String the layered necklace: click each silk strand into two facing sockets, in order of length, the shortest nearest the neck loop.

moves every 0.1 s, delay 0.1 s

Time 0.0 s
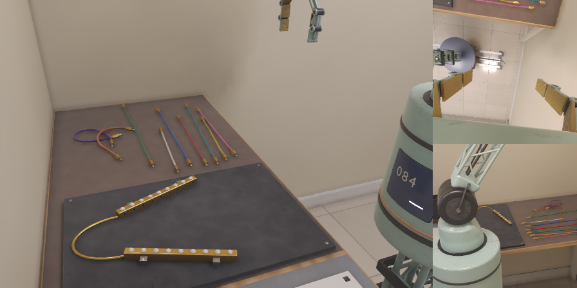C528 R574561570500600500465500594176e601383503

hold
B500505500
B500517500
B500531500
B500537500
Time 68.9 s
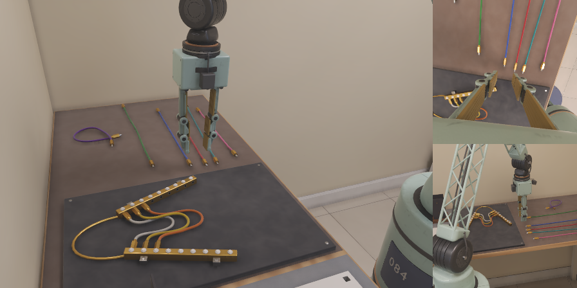C528 R495608465495600502594504534046e567431436

R508500514504503498500
R503500505
hold
hold
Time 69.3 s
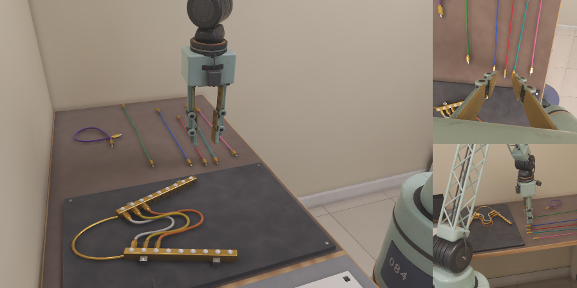C528 R498608470497600505595501531046e568431437

hold
R499507501502500500479
R499514502503499500500
R499525503505499501500
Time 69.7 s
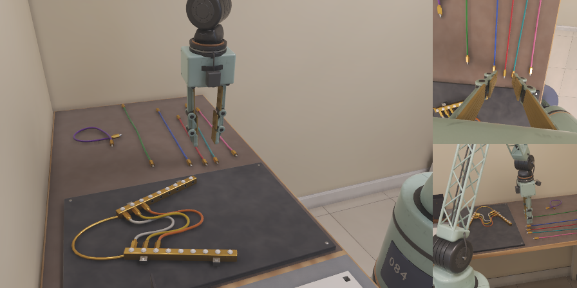C528 R498610470497600507595500531040e565432437

R500531503507499501500
R499530503506499501500
R499524502504499501500
R500517502
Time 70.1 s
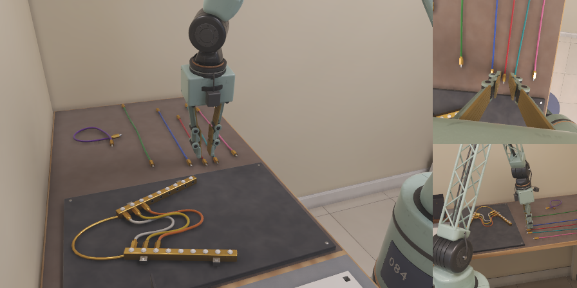C528 R497621472496599515595499532025e557437437

R500513501
R500507502
R500502501
hold
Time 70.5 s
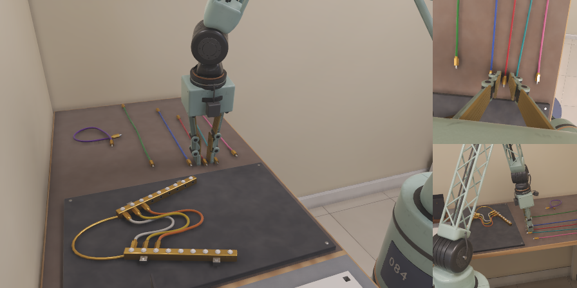C528 R497625472495599515595500533025e555439438

hold
R500502501501500500490
R500502501501500500490
R500502501500500500490
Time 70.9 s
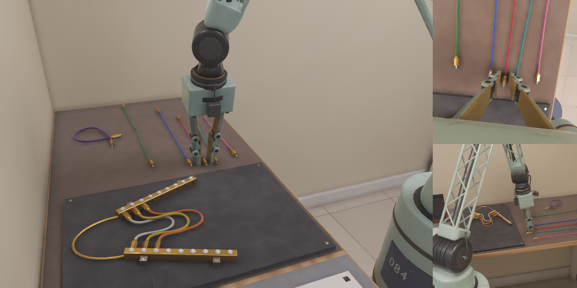C528 R497625472495599516594500533022e555439438

R500502501500500499478
hold
R500501500
hold
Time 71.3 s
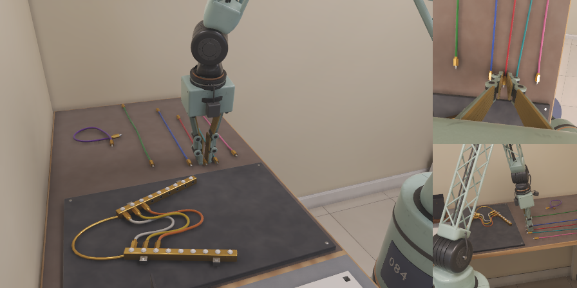C528 R497626472496599516594499533011e554439438

hold
R501497499
R501489499
R503482491500501501500
R507479479
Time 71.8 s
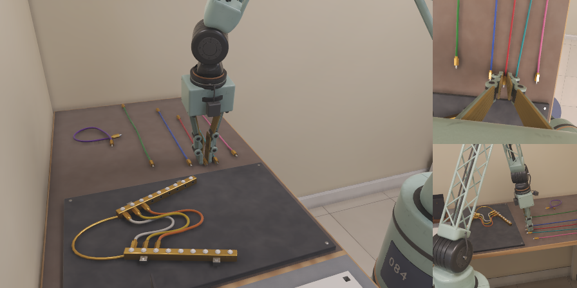C528 R497623472495599516594499533011e558437436

R512482464500502502500
R516485453500503502500
R517487446499503502500
R517488444498503501500
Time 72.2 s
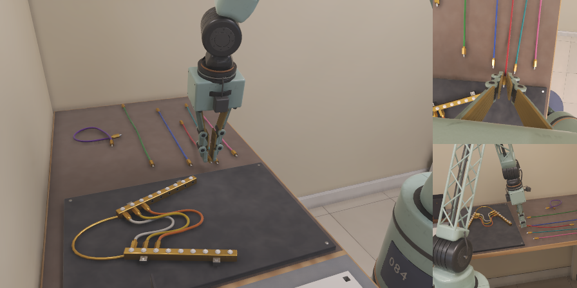C528 R503616456492598517596502529011e567429424

R517489444497504501500
R516490444497504501500
R515490443497504501500
R515489442497504502500
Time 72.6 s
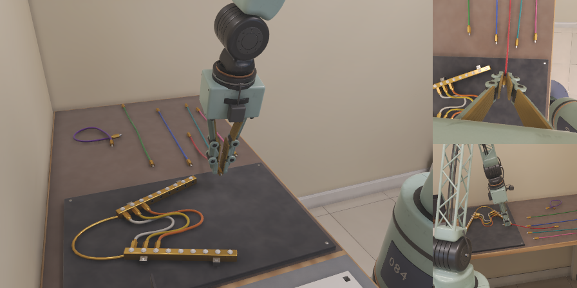C528 R510611434490598518597506524011e576424411

R513490442497504502500
R512490442497504502500
R508491441497505502500
R506492441497506503500
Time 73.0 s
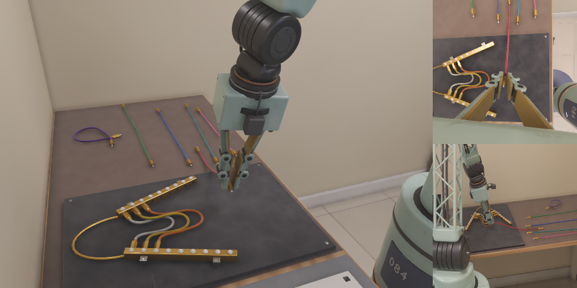C528 R515606411487597518598510518011e585420399

R499494441497506503500
R491496444497506503500
R478501454496506503500
R466506470496505503500
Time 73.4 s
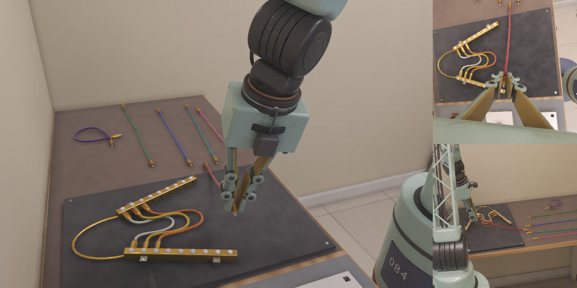C528 R514603387483597519598516509011e586421388

R455511490496505504500
R448515507497504504500
R450516517498503504500
R457517520499503504500
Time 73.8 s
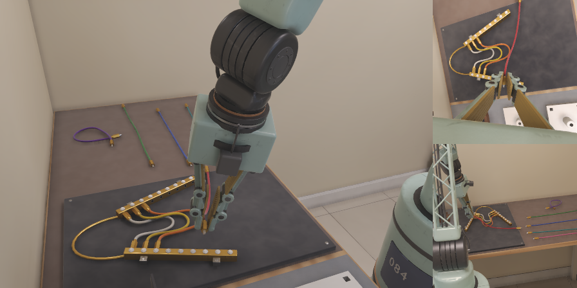C528 R496608384481597517598518502011e571427387

R470518517
R482523510
R492523503
R497517500501500502500
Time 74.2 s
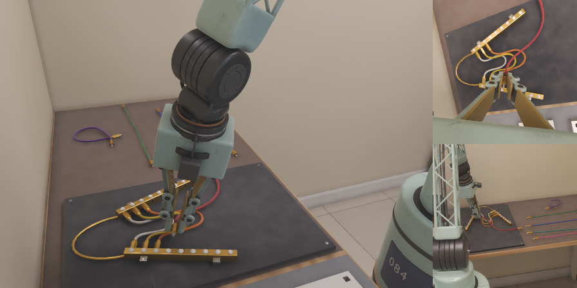C528 R485616389480597516598521500011e560433388

R499508500
R500503500
hold
hold
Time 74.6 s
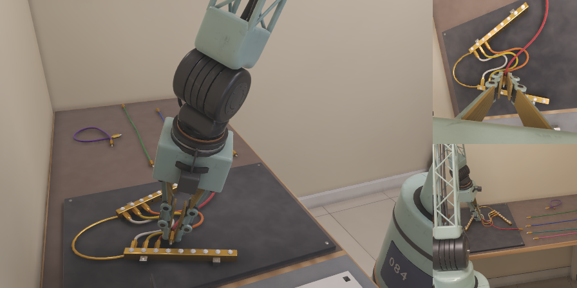C528 R485620389478596517597522500011e558434387

hold
hold
R499502499
R498504498499500500500
R498505497
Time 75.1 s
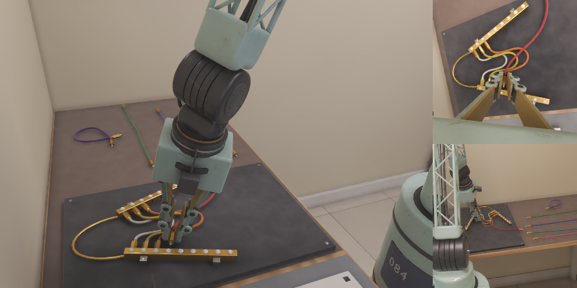C528 R485620389478596516598522500011e557435387

R499504497
R499503495
R499501494
R500500493
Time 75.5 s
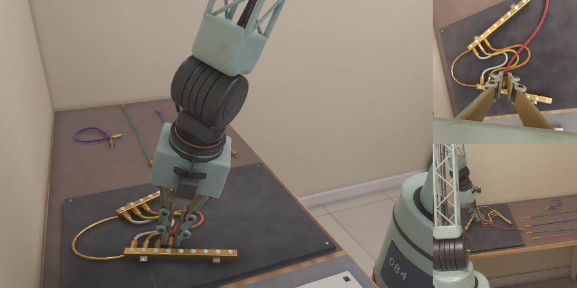C528 R484622387478596516598522499011e556436386

R500500491
R499500489
R499500488
R499500490
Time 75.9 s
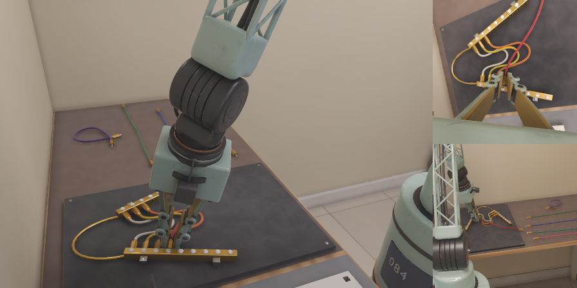C528 R484622385479596517598522499011e556436384

hold
R500500498
R500500502
R500500502
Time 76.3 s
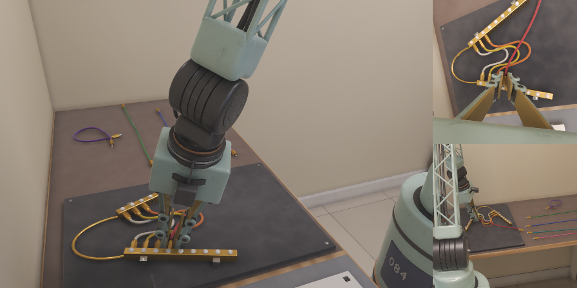C528 R484622384478596516598522500011e556436384

hold
hold
R500499497
R500499494
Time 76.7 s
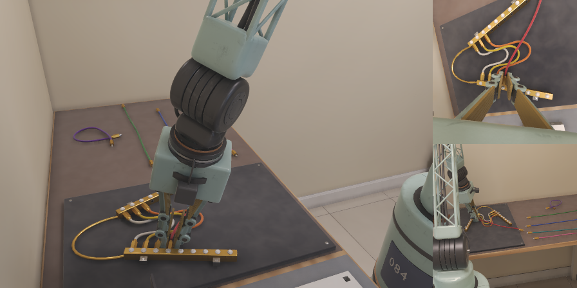C528 R484622385478596516598522499011e556436384

R500499496
R500500499499499501510
R500500500498499500505
hold
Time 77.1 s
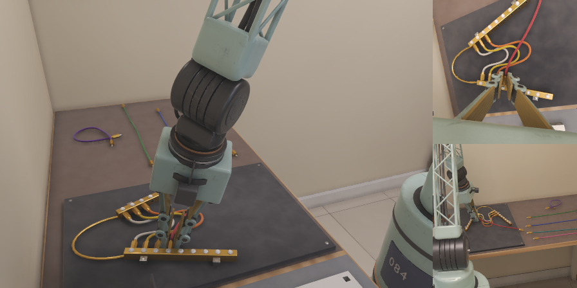C528 R484622384478596516597523500013e556436384

hold
R500499499
R501493498
R503485498499500500530
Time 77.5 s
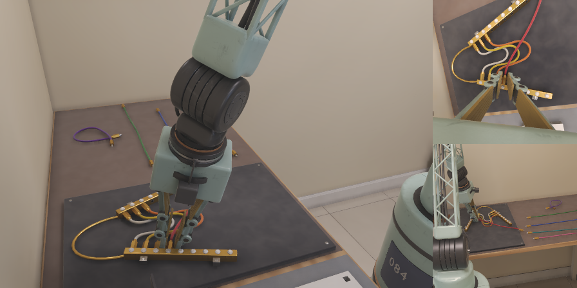C528 R485621384478596516598522500016e557435384

R506474501499500499500
R509469507498500498500
R510475521497499497500
R509486537496498496500
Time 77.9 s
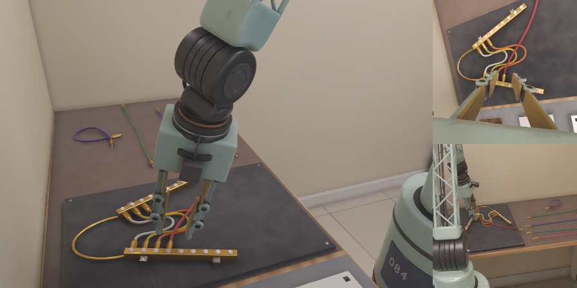C528 R487611385479597514598521500046e565430387

R509496549496498495500
R509498554496499495500
R509500556496499495500
R509501557496498495500
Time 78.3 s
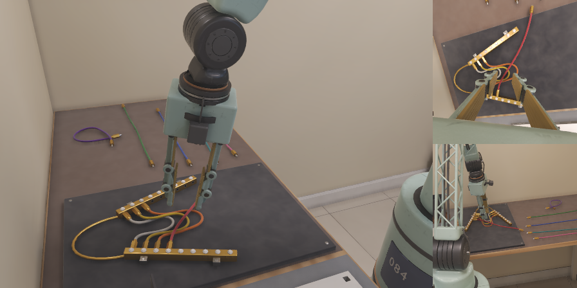C528 R491608408486599506599514501046e569427404

R509500556497498495500
R509500556498498495500
R509500556498499495500
R510501557498499495500
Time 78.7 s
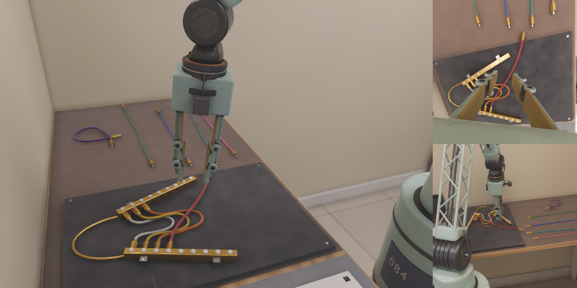C528 R494608431492600499600508503046e568428419

R509501557498498495500
R510501555498498495500
R508501550499498496500
R507501542499499496500
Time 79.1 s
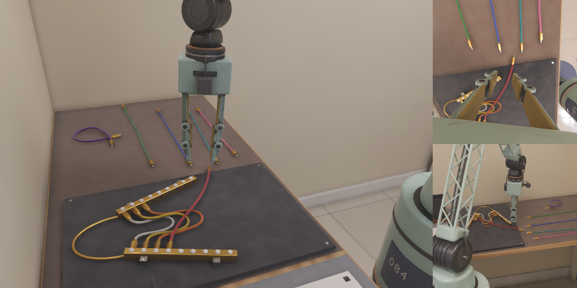C528 R497608453497600493600503506046e567431433

R505500528
R503500516
R502501505502499499500
hold
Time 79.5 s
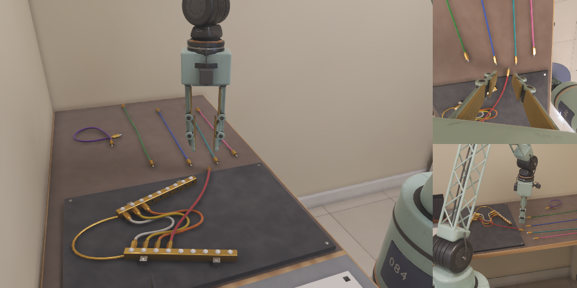C528 R498608462500600492600501506046e566432438

hold
hold
R501503500496501499474
R502507499491501499500
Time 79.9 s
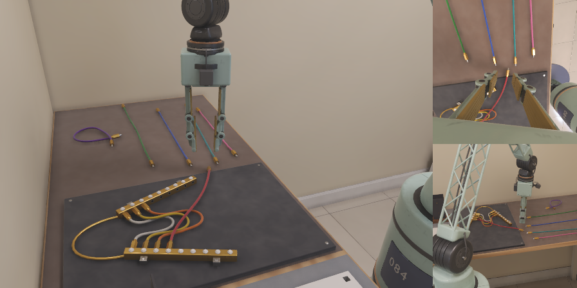C528 R498609461501600491600500506046e565433439

R504515499482501499500
R505520497475501499500
R505523498471501499500
R503520497473501500500
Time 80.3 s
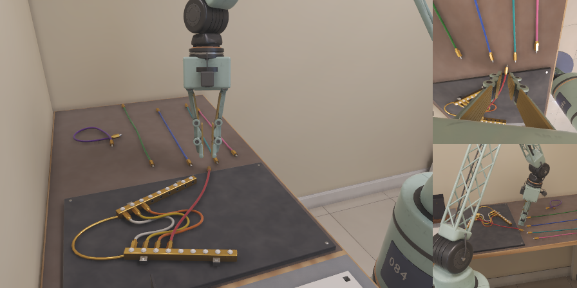C528 R500616461503593463600499505020e558442456

R503516498481501501500
R502514499489501501500
R501512499
R500513500
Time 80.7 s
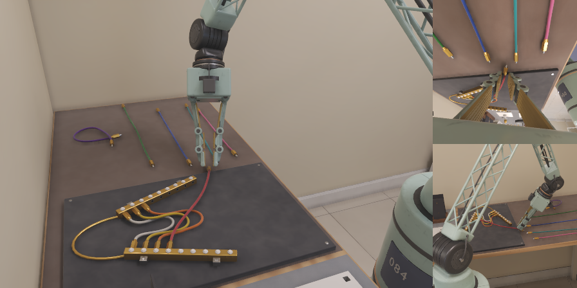C528 R501622460502584446600500504020e552452468

R501508500
hold
hold
hold
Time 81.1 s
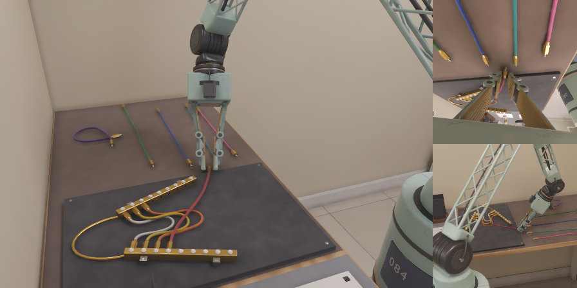C528 R501624460502584446600500504020e551453469

R500501499500500500480
hold
hold
hold
hold
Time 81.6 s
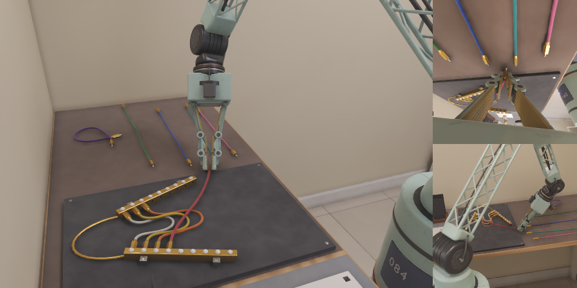C528 R501624460502584446600500504010e551453469

hold
R500496499501499500500
R500489498502496502500
R501482496503493503500
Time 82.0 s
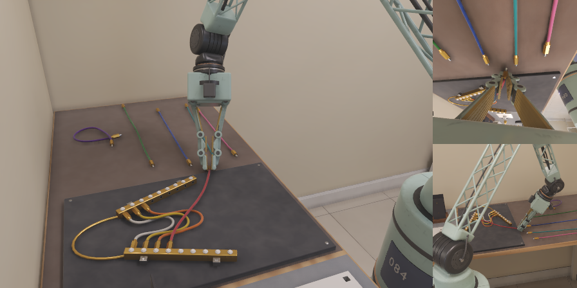C528 R501622460503585447600501506010e552451467

R501480494503492504500
R502481492503489504500
R502485491504484505500
R503485487506477506500
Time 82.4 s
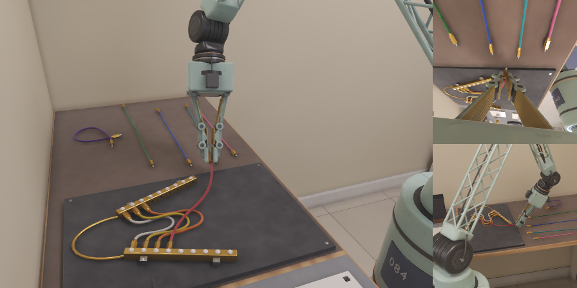C528 R502615457505588452597507523010e556445460

R504481481507472507500
R506475475508469508500
R506474473509468509500
R503476472509467510500
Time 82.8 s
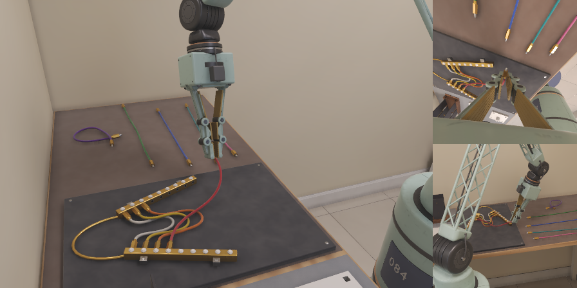C528 R504606448511593466578513561010e563436444

R500480473509467510500
R497485475508468509500
R495490478507471508500
R491494478504481506500
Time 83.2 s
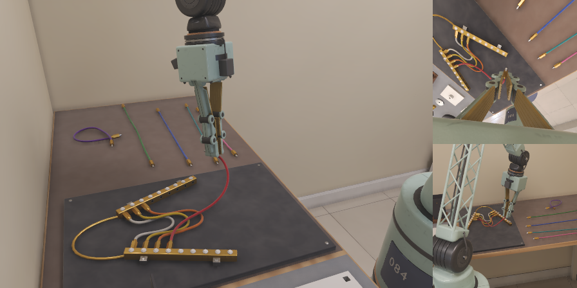C528 R504599438509598483541512591010e570428428

R488497478500495504500
R480505475497507502500
R470513471494515500500
R461522469493518499500
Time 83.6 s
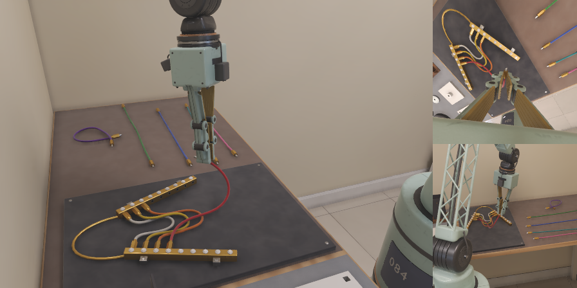C528 R496601427506598482543513589010e567429423

R457526470493518500500
R461526475494517502500
R470522481495516502500
R477519488496514502500
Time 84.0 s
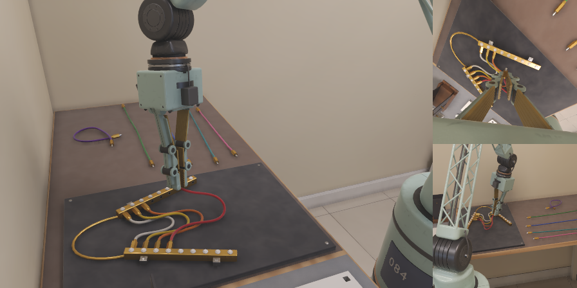C528 R482610417504597476560517578010e554436423

R482521492496513502500
R487520496496511501500
R494515499497508501500
R498508501498505501500
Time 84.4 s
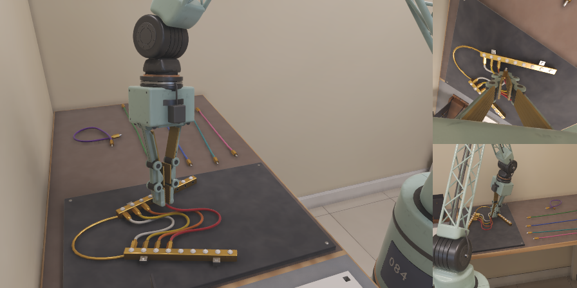C528 R476618413499596470572521566010e545442425

R500503501
hold
hold
R498503501498500499500
R497506502497499498500
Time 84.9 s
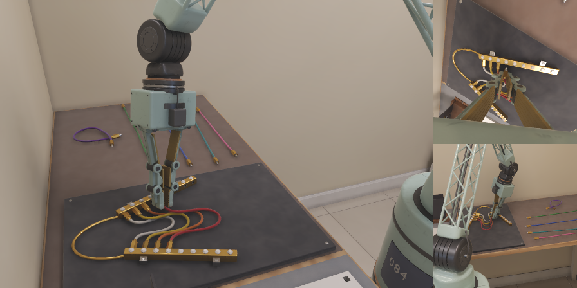C528 R476619414498595470574522564010e545443426

R496507502
R497505502
R497503503
R496501504
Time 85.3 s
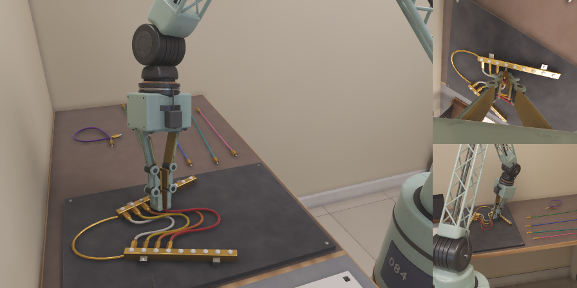C528 R474621415500594467573522564010e542446427

R495500505
R494500507
R493501509
R492501510
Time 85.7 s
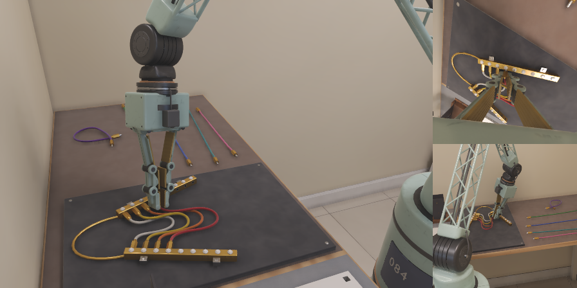C528 R472621416500594467573522564010e541447429

hold
hold
R498501502
R500501500
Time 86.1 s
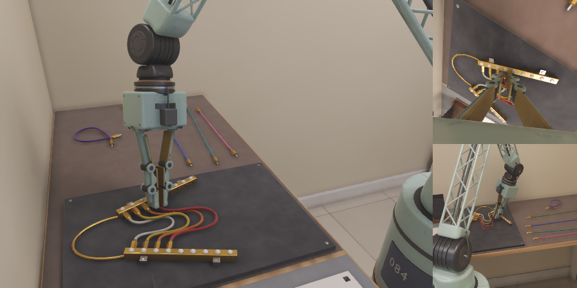C528 R472621417501594466573522564010e540447429

R501501499
hold
hold
R500500501500500499510
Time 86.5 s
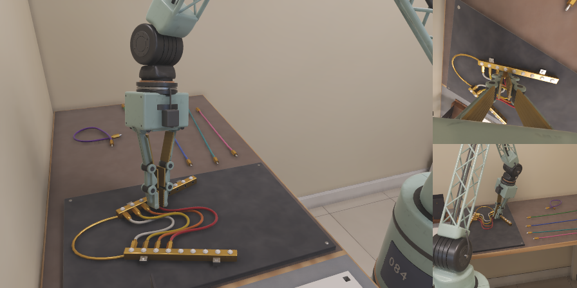C528 R472621417500594467573523564010e541446429

R501500501500500500505
hold
hold
hold
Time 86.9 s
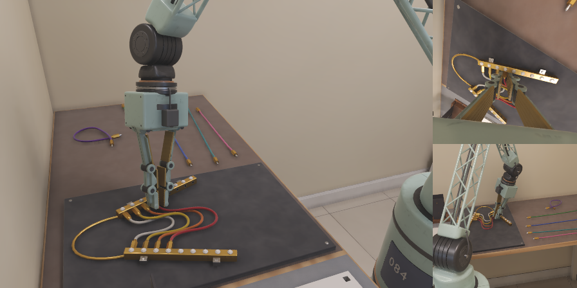C528 R472621417500594467573523564015e541447429

hold
R500496501501501500500
R500489504
R502479510501501499531
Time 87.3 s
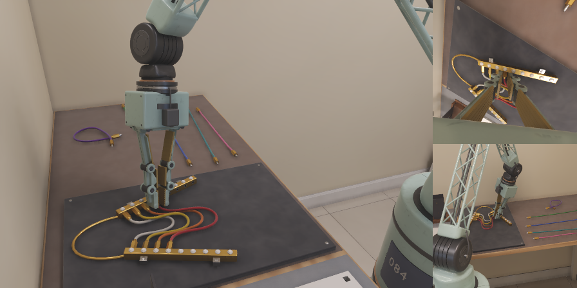C528 R472619417499595468574522564015e542445428

R505471517502502499500
R509472521503503499500
R512481520504504499500
R516493524505505499500
